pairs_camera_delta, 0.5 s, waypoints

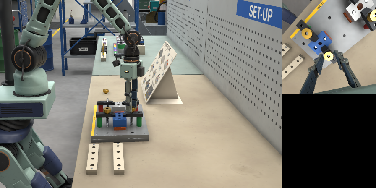R -39 46 1590, -1 96 29, 38 -26 89, 41. Base. Camera 630, 1 -96 -29

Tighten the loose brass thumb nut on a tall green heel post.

position x=+0 y=+0 z=+0 rotation rx=+0.1 ry=+38.7 rz=+11.6 grip=-15 | base forward=+0 left=+0 turn_left=+0.0
